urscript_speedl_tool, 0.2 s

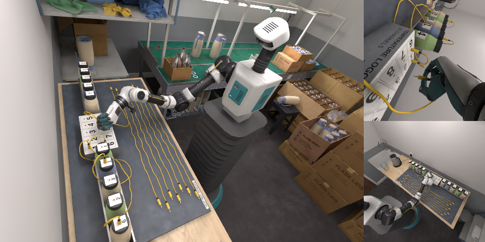R -268 697 614, -85 41 -32, 35 -1 -94, 0, tips 17 35 106, 19 56 108, 7 45 63, -10 43 56, -22 41 51. Base. Camera 870, 15 68 71, 98 -21 0

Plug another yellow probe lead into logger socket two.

speedl(in_tool([-0.019, 0.098, 0.130, -0.13, -0.01, -0.06]), a=5)
rq_move(255)
set_thumb([0.000, 0.015, -0.010])
set_index([0.000, -0.013, -0.009])
set_middle([0.000, 0.000, 0.000])
set_ring([0.000, 0.000, 0.000])
set_little([0.000, 0.000, 0.000])
set_base([0.000, 0.000, 0.00])
